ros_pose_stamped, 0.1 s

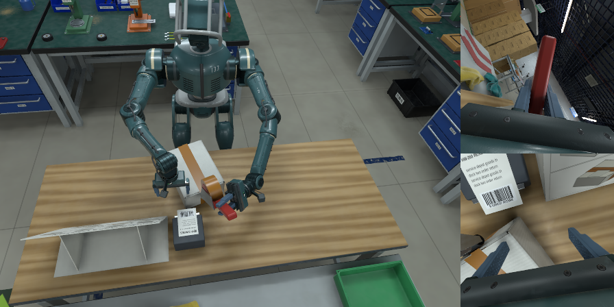R 611 -137 117, -1 0 -100, 4 -100 0, 110. L 762 48 242, 67 -70 26, -55 -22 81, 22. Base. Camera 1234 -10 1167, -61 10 -79, 9 99 5
right_pose: {position: {x: 0.6111, y: -0.1366, z: 0.1165}, orientation: {x: 1.000, y: 0.020, z: -0.007, w: 0.000}}
right_gripper: {position: 0.1097}
left_pose: {position: {x: 0.7617, y: 0.0476, z: 0.2417}, orientation: {x: 0.604, y: 0.057, z: 0.494, w: 0.622}}
left_gripper: {position: 0.0218}
base: {forward: 0.0000, left: 0.0000, turn_left: 0.000}

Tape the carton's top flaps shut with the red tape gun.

right_pose: {position: {x: 0.6111, y: -0.1364, z: 0.1116}, orientation: {x: 1.000, y: 0.019, z: -0.009, w: 0.008}}
right_gripper: {position: 0.1100}
left_pose: {position: {x: 0.7587, y: 0.0456, z: 0.2408}, orientation: {x: 0.606, y: 0.061, z: 0.489, w: 0.624}}
left_gripper: {position: 0.0000}
